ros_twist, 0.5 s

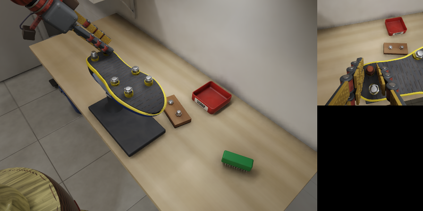R 463 147 246, 59 -6 -81, -10 -99 0, 27. Camera 255 -395 632, 39 54 -75, 81 -59 -1

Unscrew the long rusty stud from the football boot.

twist: {linear: {x: 0.005, y: 0.006, z: 0.000}, angular: {x: 0.00, y: -0.01, z: -1.23}}
gripper: {position: 0.012}
